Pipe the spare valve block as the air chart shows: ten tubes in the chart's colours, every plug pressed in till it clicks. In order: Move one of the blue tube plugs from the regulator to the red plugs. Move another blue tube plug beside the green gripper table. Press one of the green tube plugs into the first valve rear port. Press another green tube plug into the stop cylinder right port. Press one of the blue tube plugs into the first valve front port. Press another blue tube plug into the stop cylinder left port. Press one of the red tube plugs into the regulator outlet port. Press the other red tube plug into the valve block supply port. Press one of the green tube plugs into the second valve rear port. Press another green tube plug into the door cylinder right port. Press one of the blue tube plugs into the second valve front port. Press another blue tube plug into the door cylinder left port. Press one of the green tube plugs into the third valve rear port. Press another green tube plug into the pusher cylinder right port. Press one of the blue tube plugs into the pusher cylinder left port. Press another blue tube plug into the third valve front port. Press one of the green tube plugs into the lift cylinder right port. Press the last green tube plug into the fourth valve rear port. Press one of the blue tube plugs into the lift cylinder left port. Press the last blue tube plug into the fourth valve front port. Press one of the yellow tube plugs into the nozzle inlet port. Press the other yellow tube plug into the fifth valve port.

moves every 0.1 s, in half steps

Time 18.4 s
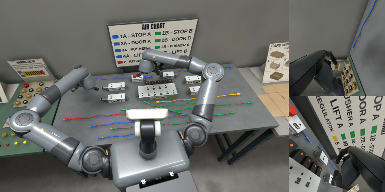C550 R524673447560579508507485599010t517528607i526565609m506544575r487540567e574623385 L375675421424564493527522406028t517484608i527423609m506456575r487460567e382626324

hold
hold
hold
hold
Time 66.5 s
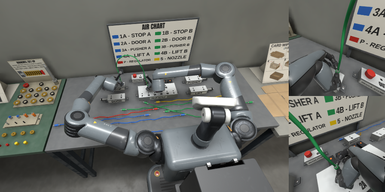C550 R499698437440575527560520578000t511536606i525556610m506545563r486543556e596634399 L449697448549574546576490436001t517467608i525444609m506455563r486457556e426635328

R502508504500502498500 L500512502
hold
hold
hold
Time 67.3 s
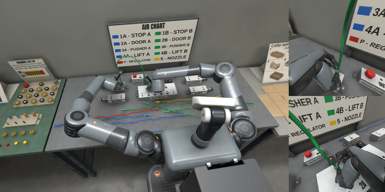C550 R499698437440575527560520577000t511536606i525556610m506545563r486543556e596634399 L449697448548574546576490436001t517467608i525443609m506455563r486457556e426635328

hold
Lt506477486
L500506502
L500498500500500500500
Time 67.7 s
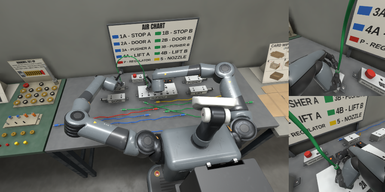C550 R499699437440575527560520577000t511536606i525556610m506545563r486543556e596634399 L449697448548575546576490436001t517467608i525443609m506455563r486457556e426635328

L500492500
R502506502 L500488500t506478487i499520485
Rt511521488 L500486500
Lt506477486i499521484
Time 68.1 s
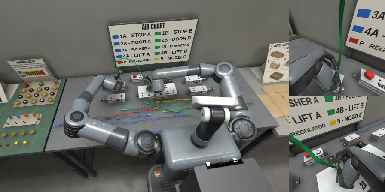C550 R499699437440576527560520577000t510537605i525555609m506545563r486543556e596634399 L449695448549574546576490436001t517467608i525443609m506455563r486457556e426635327

Lt505478487i498520485
Lt505482490i499517488m500499499r500500499
Lt504486493i499513491m500499498
Lt504489494i499510493m500499499
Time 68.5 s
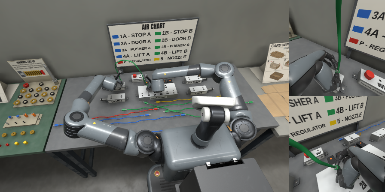C550 R498699437440576527560520577000t510537605i525555609m506545563r486543556e596634399 L449695448549574546576490436001t517467608i525443609m506454562r486457556e426635327

hold
L502502502m500500501
hold
L500502500
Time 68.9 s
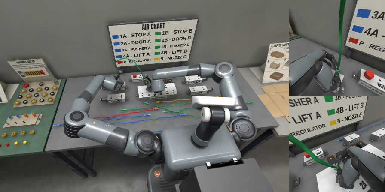C550 R498699437440576527560520577000t510537605i525555609m506545563r486543556e596634399 L449696448549574546576490436002t517467608i525443609m506454562r486457555e426635327

L500502500
hold
hold
L500500502
Rt513521488 L500498504
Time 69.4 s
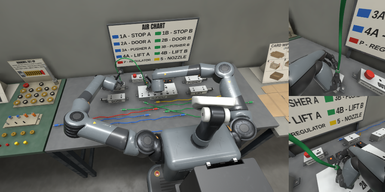C550 R498699437440576527560520577000t510537605i525555609m506545563r486543556e596634399 L449696448548574546576490436002t517467608i525443609m506454563r486457555e426635327

L498498504498500500500
L498500502
L500504500
hold
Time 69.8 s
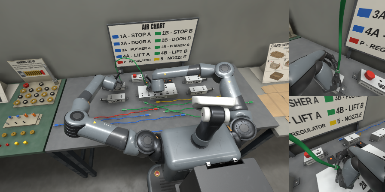C550 R498699437440576527560520577000t510537606i525555610m506545563r486543556e596634399 L449696449549575546576489436002t517467608i525443609m506454563r486457555e426635328

L500504500
L500506502
L500506502
L500506502t503488494i499511493r500500501
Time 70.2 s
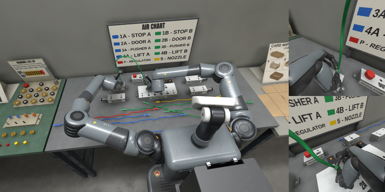C550 R499699437440575527560520577000t510537606i525555610m506545563r486543556e596634399 L449696449549575546576489436002t518467607i525443609m506454563r486457555e426635328

R500500502 L500500502t503485493i499514491m500501501
Lt503484493
hold
Lt503484492
